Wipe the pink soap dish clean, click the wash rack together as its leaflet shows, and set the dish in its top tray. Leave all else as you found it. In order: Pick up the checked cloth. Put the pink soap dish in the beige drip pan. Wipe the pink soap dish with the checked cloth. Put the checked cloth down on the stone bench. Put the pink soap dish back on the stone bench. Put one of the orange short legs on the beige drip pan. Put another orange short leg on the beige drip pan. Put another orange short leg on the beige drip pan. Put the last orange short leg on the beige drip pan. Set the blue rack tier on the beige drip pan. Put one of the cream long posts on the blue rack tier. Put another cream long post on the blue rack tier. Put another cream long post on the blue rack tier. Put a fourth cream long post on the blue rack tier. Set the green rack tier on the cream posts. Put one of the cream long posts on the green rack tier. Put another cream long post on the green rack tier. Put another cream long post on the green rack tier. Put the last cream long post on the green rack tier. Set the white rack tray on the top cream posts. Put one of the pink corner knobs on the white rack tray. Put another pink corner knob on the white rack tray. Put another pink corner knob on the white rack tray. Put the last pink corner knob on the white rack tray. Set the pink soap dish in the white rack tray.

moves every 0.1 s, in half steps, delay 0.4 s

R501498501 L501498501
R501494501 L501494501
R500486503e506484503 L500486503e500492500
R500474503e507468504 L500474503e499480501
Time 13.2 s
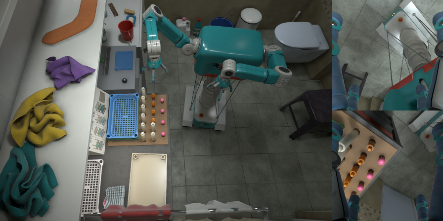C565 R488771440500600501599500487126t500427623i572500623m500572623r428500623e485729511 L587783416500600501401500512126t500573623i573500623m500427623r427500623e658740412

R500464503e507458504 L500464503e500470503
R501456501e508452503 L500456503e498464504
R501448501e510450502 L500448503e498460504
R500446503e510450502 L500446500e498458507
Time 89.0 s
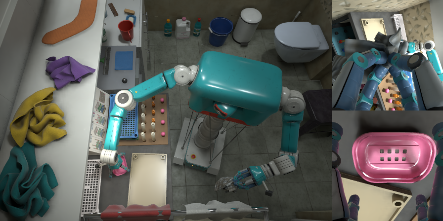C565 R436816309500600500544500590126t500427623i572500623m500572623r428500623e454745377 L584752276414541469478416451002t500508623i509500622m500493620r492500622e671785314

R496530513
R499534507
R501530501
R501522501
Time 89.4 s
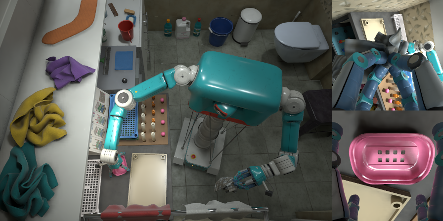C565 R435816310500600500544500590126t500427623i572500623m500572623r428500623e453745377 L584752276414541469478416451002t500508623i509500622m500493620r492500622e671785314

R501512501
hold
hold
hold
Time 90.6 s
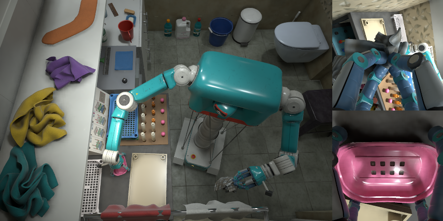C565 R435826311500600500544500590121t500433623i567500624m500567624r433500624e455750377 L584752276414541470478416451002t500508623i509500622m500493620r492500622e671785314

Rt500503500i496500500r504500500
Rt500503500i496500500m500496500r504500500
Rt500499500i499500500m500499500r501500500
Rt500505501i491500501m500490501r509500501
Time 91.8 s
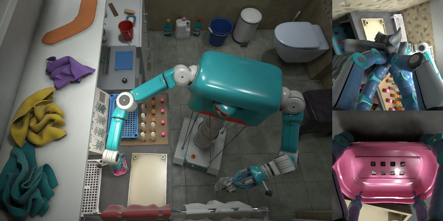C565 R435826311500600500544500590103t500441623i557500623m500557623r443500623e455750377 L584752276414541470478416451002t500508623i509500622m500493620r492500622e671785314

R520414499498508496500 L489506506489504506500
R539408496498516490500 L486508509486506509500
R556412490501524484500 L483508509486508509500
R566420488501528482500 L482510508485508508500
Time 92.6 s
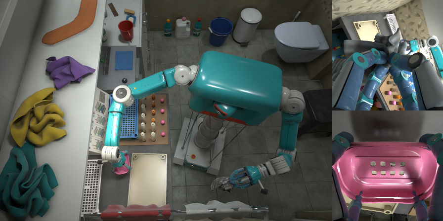C565 R445803309508600499556496583103t500440623i557500623m500557623r443500623e451741380 L580754277410531471481409462002t500508623i509500622m500493620r492500622e671789318

R570428489501530482500i478499500r522499500 L482510508482510510500
R569430488502530480500i478499500r522499500 L482510508482510510500
R566442488504530479500i478499500r522499500 L483510506483508509500
R566456488506528479500i479498500r522498500 L482510508483508509500
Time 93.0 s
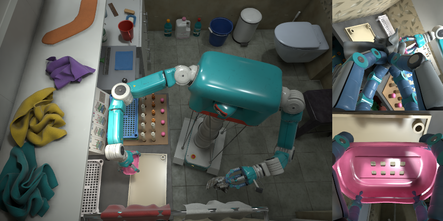C565 R461787306522597496572487568103t500440623i557500623m500557623r443500623e451736380 L575757279406522473485404475002t500508623i509500622m500493620r492500622e670792322

R565468489509528478500i479498500r522498500 L480510509483508509500
R563476488509528478500i478498500r522498500 L482510508483510509500
R560480488509526478500i478498500r522498500 L482508505483510509500
R562482490511526477500i479498500m499478500r522498500 L480508506483508509500
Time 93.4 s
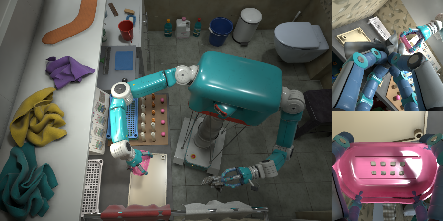C565 R474775303533594491582476552103t500440623i557500623m500557623r443500623e451732379 L572759280404513477490401487002t500508623i509500622m500493620r492500622e671795325

R561482491511526477500i479498500m499478500r522498500 L482508508483508509500
R561482491509526478500i479498500m499478500r522498500 L480510509483510509500
R561482491509526478500i478498500m499478500r522498500 L482510508483510509500
R560482488511526477500i478498500m499478500r522498500 L482508508485508510500
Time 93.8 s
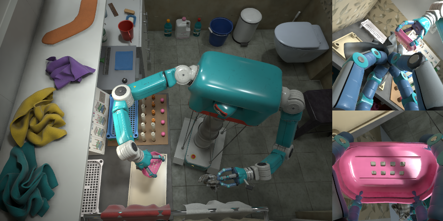C565 R488770300546588489586459531103t500440623i557500623m500557623r443500623e452733376 L568762281402504483496400500002t500508623i509500622m500493620r492500622e671796326

R558484488513524477500i479498500m499478500r522498500 L482508508483508509500
R555486491513522477500i479498500m499478500r522498500 L480510506483508509500
R554488493516522477500i479498500m499478500r522498500 L480508506483510509500
R551490493518522475500i478497500m499478500r522497500 L482508508483508509500
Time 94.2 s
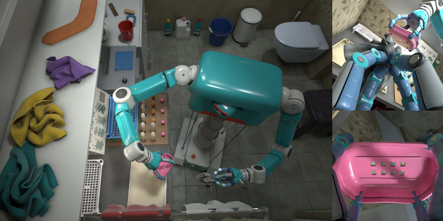C565 R504766297559579485581442508103t500440623i557500623m500557623r443500623e453735374 L563765283401495490504401513002t500508623i509500622m500493620r492500622e669796327

R552490491518520475500i479497500m499478500r522497500 L482508508482508510500
R552492491516520477500i479497500m499478500r522497500 L482510508483508509500
R551492493516520477500i479497500m499478500r522497500 L483508506485508508500
R548492493516518477500i479497500m499478500r522497500 L485508505485508508500
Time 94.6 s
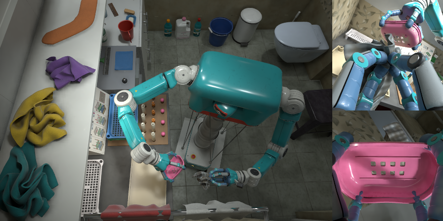C565 R516763294569570482569429486103t500440623i557500623m500557623r443500623e455737371 L558767284401487498512404524002t500508623i509500622m500493620r492500622e664797328

R542492493513516480500i479497500m499478500r522497500 L487506505489506506500
R532492495511512486500i479497500m499478500r522497500 L490502505492504503500
R517494499505506491500i479497500m499478500r522497500 L496500504496502502500
Ri479497500m499478500r522497500
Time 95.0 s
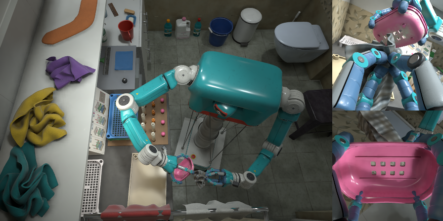C565 R527762292578559479552421467103t500440623i557500623m500557623r443500623e457741368 L554769286402481506520408535002t500508623i509500622m500493620r492500622e658799330

Ri479497500m499478500r522497500
Ri479497500m499478500r522497500
Ri479496500m499478500r522496500
Ri479496500m499478500r522496500
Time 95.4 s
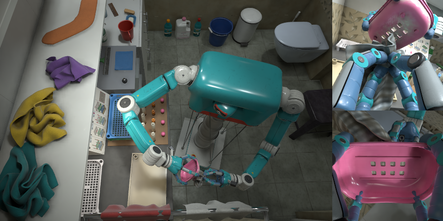C565 R533761291582553477541419458103t500440623i557500623m500557623r443500623e458743366 L553770286403479509523411539002t500508623i509500622m500493620r492500622e654799330

Ri479496500m499478500r522496500 L489490506
Ri479496500m499478500r523496500 L468476511
Ri479496500m499478500r523496500 L454466514
Ri479496500m499478500r523496500 L454468514
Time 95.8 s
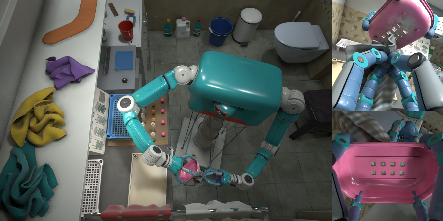C565 R533761291582553477541419459103t500440623i557500623m500557623r443500623e458743366 L553770286403479509523411538002t500508623i509500622m500493620r492500622e654799330

Ri479496500m499478500r523496500 L468476511
R501496501i479496500m499478500r523496500 L486486506
Rt500515501i479496500m499478500r523496500
Ri479496500m499479500r523496500
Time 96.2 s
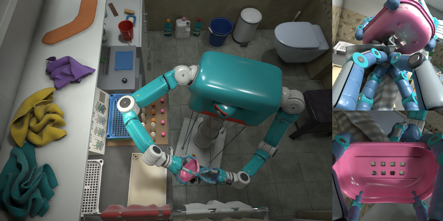C565 R533761291582553477541419459103t500440623i557500623m500557623r443500623e458743366 L545766288403479510523411538002t500508623i509500622m500493620r492500622e651797329

Ri479496500m499479500r523496500
Ri479496500m499479500r523496500
Ri479496500m499479500r523496500 L499496504
Ri479496500m499479500r523496500 L497496503
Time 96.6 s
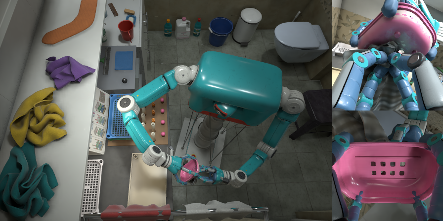C565 R533760291582553477541419459103t500440623i557500623m500557623r443500623e458743366 L543764289403479509523411538002t500508623i509500622m500493620r492500622e648796327

Ri479496500m499479500r523496500 L493500502
Ri479496500m499479500r523496500 L490506505
Ri479495500m499479500r523496500 L489516514
Ri479495500m499479500r523495500 L484524518
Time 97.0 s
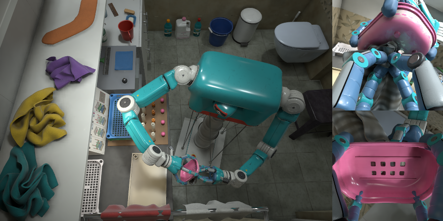C565 R533760291582553477541419459103t500440623i557500623m500557623r443500623e458743366 L542764289403479509523411538002t500508623i509500622m500493620r492500622e648796327

Ri479495500m499479500r523495500 L475530506
Ri479495500m499479500r523495500 L474522487
Ri479495500m498479500r523495500 L486496462
Ri479495500m498479500r523495500 L500474459
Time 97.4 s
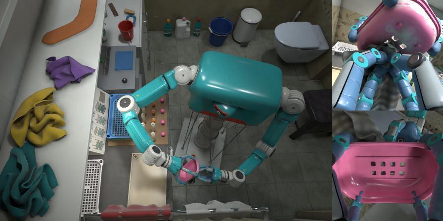C565 R533761291581553477541419459103t500440623i556500623m500557623r443500623e458743367 L541767290403479509523411539002t500508623i509500622m500493620r492500622e647796328

Rt500519500i474500498m500474498r527500498 L516460482
L526456510
L529454522
L530454523
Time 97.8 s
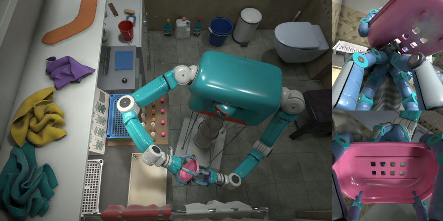C565 R533760290581553477541419459103t500440623i556500623m500557623r443500623e458743366 L537770285403479509523411538002t500508623i509500622m500493620r492500622e642795328

L530456520
L525466529
L513492548
L497516550
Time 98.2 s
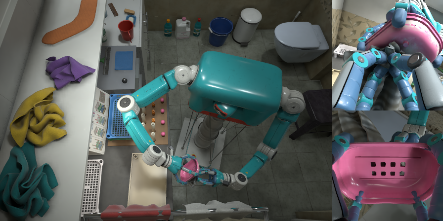C565 R533760291582553477541419459102t500441623i556500623m500556623r444500623e458743366 L542762286403479509523411539002t500508623i509500622m500493620r492500622e647794324

L481530520
L470538494
L466540484
L463534479
